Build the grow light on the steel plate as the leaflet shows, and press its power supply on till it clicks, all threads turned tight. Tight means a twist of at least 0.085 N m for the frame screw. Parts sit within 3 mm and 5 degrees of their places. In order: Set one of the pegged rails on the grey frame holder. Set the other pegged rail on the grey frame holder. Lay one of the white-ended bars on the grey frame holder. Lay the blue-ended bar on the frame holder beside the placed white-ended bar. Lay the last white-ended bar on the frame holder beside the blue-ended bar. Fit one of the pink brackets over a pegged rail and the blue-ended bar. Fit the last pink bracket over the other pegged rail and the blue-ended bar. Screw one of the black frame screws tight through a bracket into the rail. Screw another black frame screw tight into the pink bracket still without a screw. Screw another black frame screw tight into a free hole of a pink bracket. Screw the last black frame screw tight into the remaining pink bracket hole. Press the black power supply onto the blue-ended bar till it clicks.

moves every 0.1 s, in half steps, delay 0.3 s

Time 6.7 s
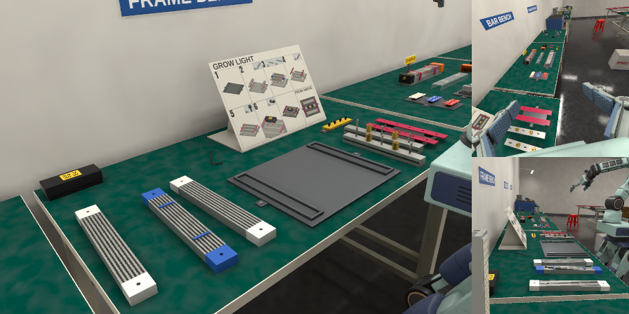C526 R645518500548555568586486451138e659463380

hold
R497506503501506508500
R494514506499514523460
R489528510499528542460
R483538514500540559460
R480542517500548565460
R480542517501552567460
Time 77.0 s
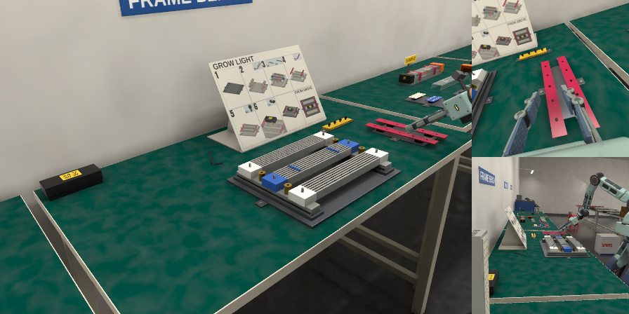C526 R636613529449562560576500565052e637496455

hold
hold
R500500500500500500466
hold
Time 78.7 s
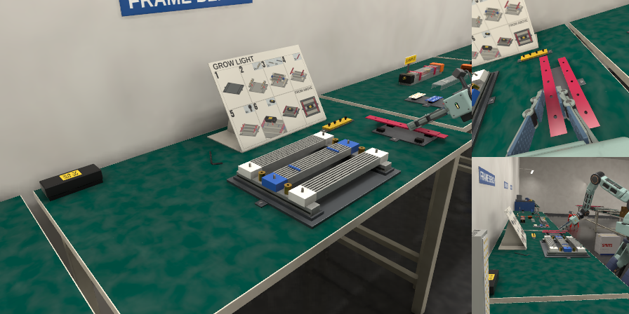C526 R635604527450562560576499565029e633486449

R408494437498498501500
R406500436
R408500435
R409502435
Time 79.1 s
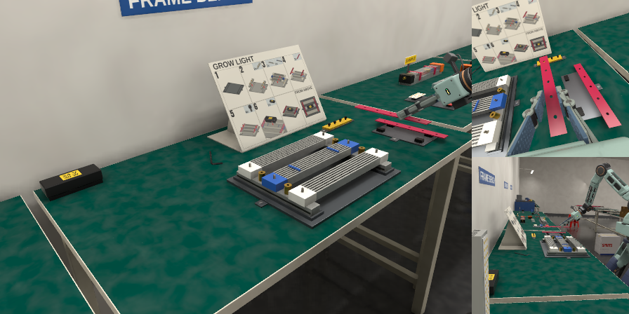C526 R615596513450562560576499564029e625475439

R410504437
R416512443
R426524448
R453532465498500501500
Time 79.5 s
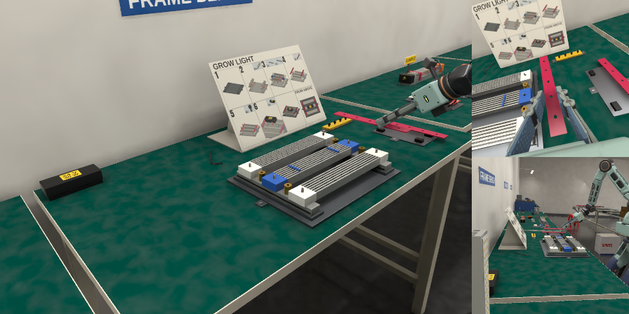C526 R598596501450562560576500564029e615470431

R475532481e458526514
R489520493e470520510
hold
hold
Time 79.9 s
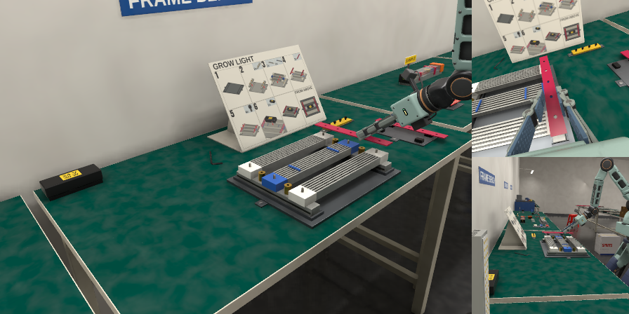C526 R584601491450562560577500564029e605474431

hold
R503490503502500499500
R504484505504500501500e492494490
R503494503e482504495
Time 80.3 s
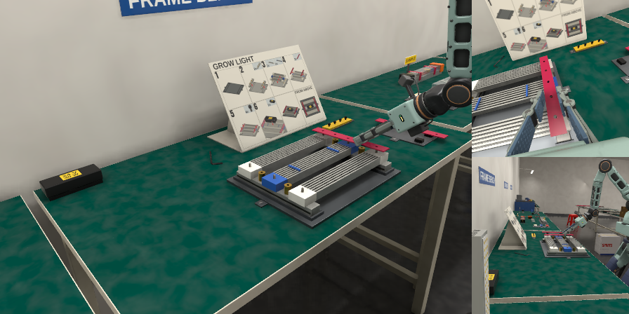C526 R584603491449563559576500565029e604474432

R498506501e478512503
R500508500500502500500
hold
hold
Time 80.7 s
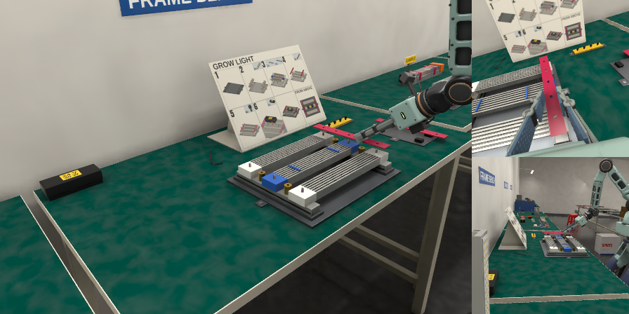C526 R584602491449561560576499565029e601475431

hold
R498506501
R498512501500498500500
R498516501
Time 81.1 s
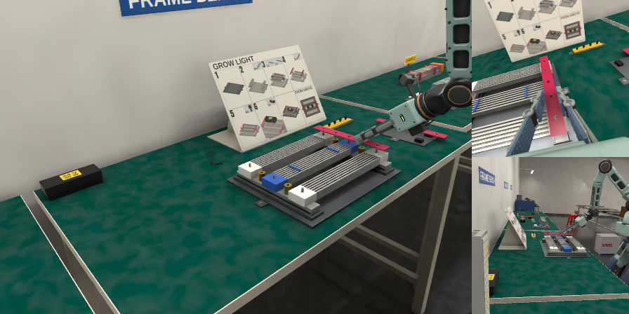C526 R584602491450561561577499564029e600475431

R500516500e480520511
R500516500e473522507
R499516503e477520505
Re487512504
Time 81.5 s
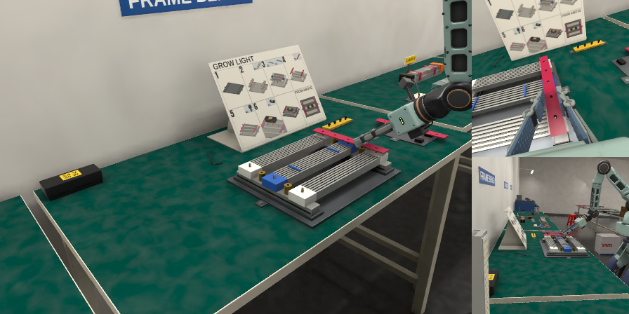C526 R584606491449562560576500565029e598478433

hold
hold
hold
R501504502500500500516
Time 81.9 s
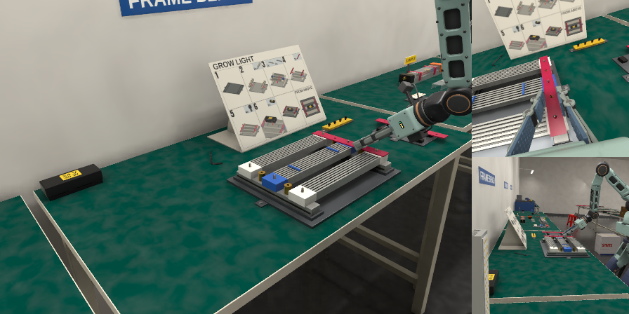C526 R584607491449561560576500565029e595481434

hold
hold
R499500498
R499488498
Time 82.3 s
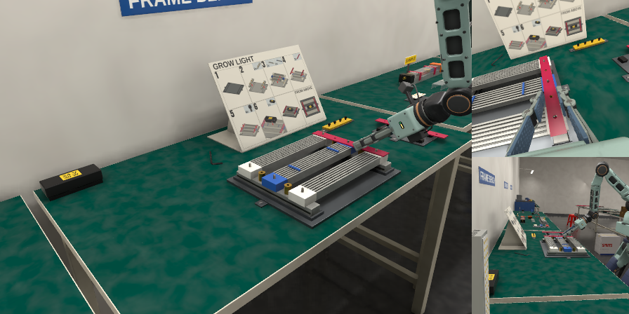C526 R584607492449561560576500565040e595481434

R500468500
R516454512499500498507
R543448535497500499500
R568458556496500499500
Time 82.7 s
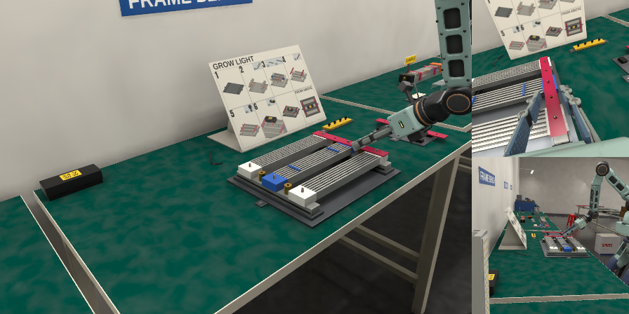C526 R584603492449561560576500565045e596478432

R584478565495500497500
R587494566497500497500
R587500568497500497500
R587500568497500497500
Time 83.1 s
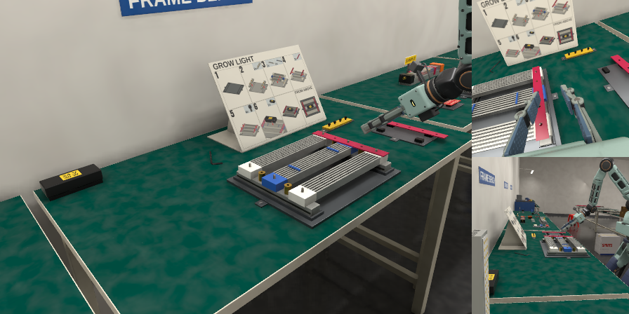C526 R599596504450564558576500565052e607472431

R587500568497500497500
R585500567497500497500
R585500569497500497500
R587500568496500495500
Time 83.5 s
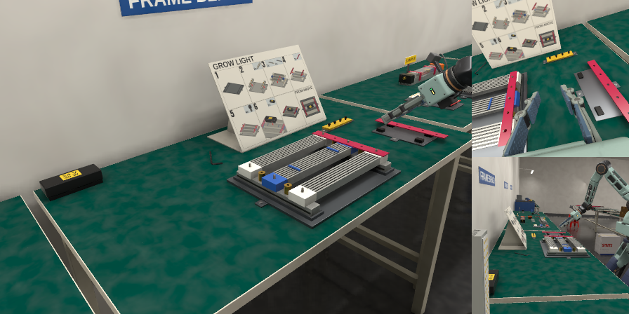C526 R616596517451567556576500565052e615478440

R587502568
R581508562497502497500
R575522556497502497500
R552528542
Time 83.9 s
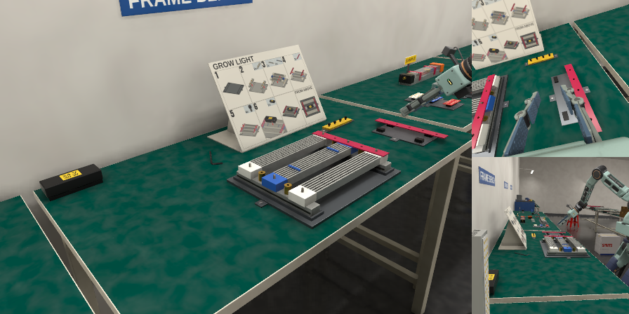C526 R634596532453570553575500566052e624486449

R530530526
R512522511
hold
hold
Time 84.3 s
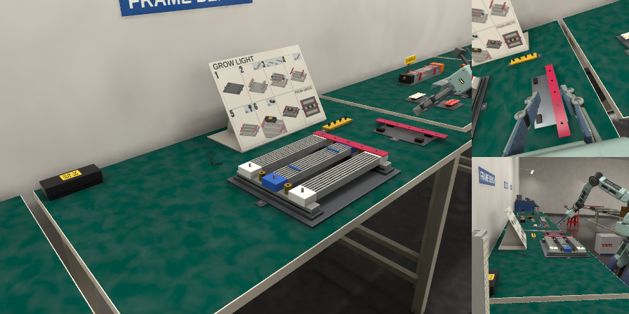C526 R646602541454572552575501566052e631497456

R497500499499500498500
hold
hold
R504524492
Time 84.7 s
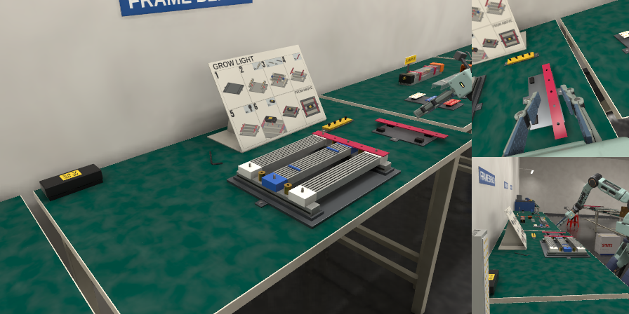C526 R647603541454572552575500566052e631498456

R506546487
R505550490
R503538495
R501534497
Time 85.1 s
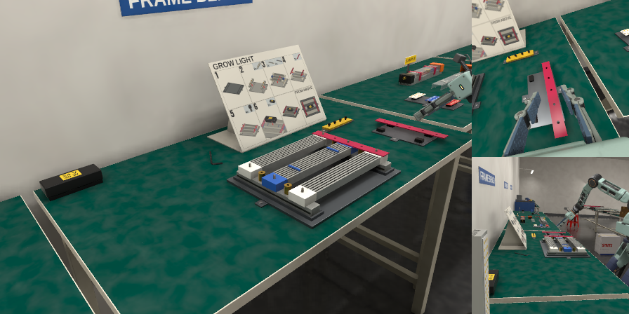C526 R648610540454572552575500566052e632500457

R502530499
R500520500
hold
R500498500
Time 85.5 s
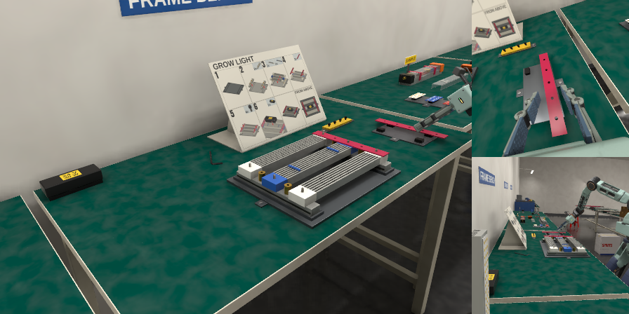C526 R648616539454572552575500566052e634505459

R500498500500500500466
hold
R500500500
hold
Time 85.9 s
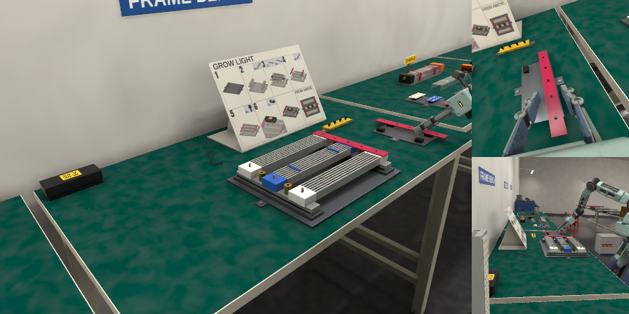C526 R648617539454572552575500566051e634505460

hold
hold
hold
hold
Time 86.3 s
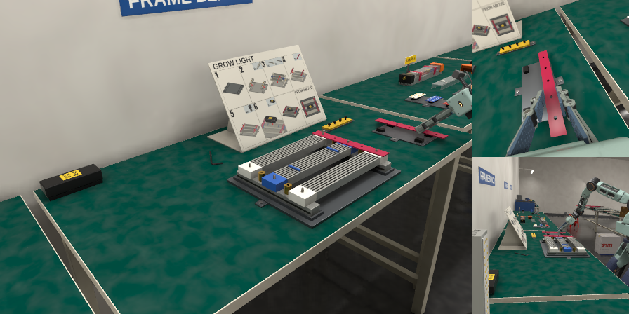C526 R648617539454572552575500566029e634505460

R500480500
R497456499
R489428491
R475416481
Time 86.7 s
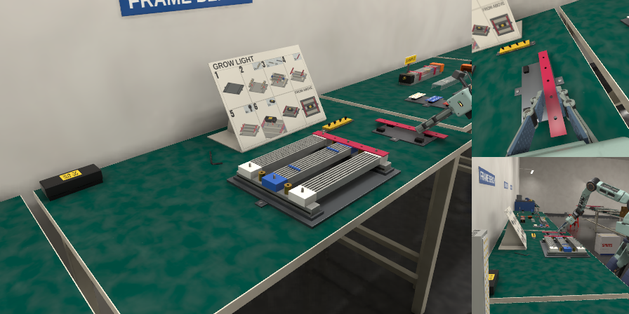C526 R648614540454572553576500566029e634504459

R452426463e454428456
R432452446
R418476436
R415492433
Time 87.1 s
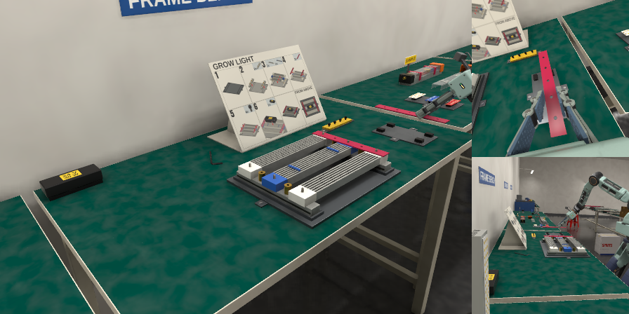C526 R640598533455572553576500565029e627491452

R413500432
R413502434
R415502433
R415500433497498499500
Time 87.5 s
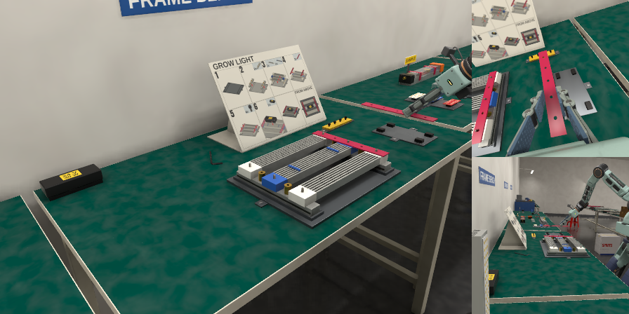C526 R624596520455572553576500565029e618479441

R413500432
R415500431
R415500433
R415500433
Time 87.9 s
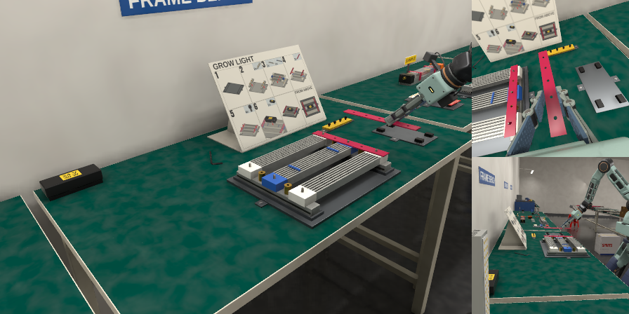C526 R603596503455572553576499565029e610471431

R415500433498498501500
R414500435
R412500442
R407500448
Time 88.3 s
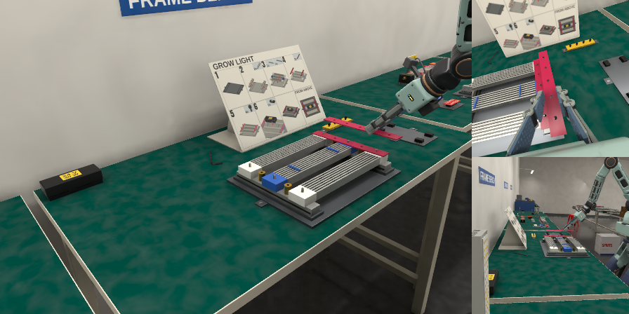C526 R587596490455572552576500565029e603466419

R404500449
R403500447
R409500441501498502500
R414500435
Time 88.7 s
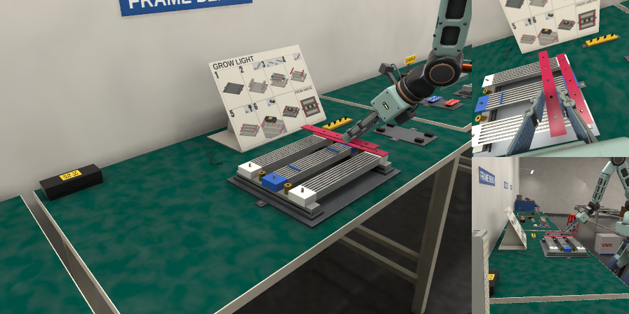C526 R564596477455572552575500566029e595464408

R420500429e453506421
R425500425e448508403
R430500420500500500500e458510402
R434504418e464514400
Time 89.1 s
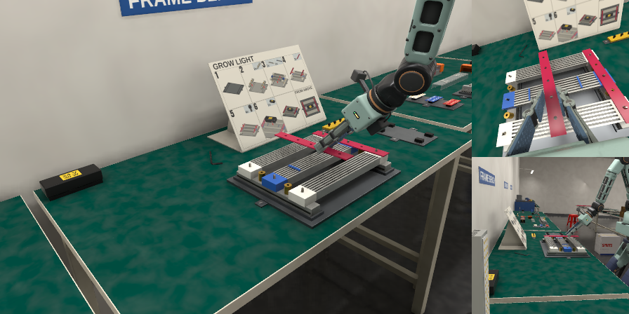C526 R548596464454572552575500566029e585465394

R435514431
R440526446
R458530467
R478526484
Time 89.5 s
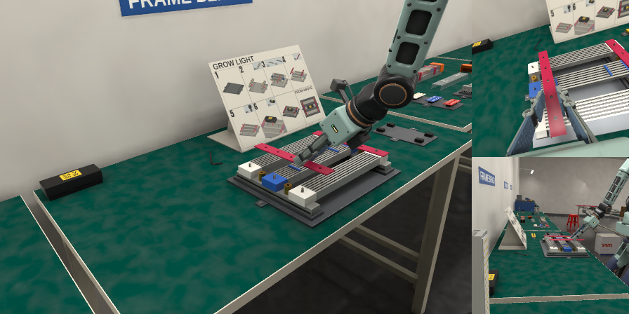C526 R531598446454572552575500566029e577468373

R494516494
R499504498
hold
hold
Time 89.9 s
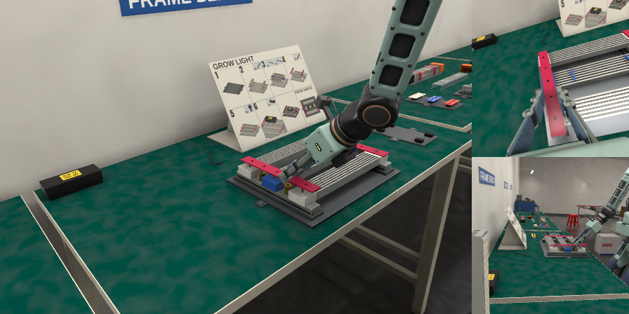C526 R527603442454572552575501566029e571474368

R495488504
R492478507502500499500
R494490506
R495508504
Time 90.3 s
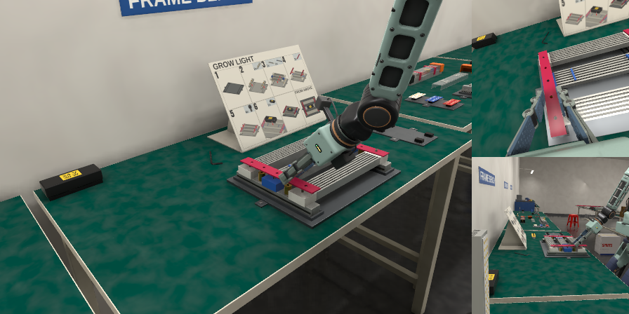C526 R526601443454572552575501566029e572473369

hold
hold
R500500500
hold
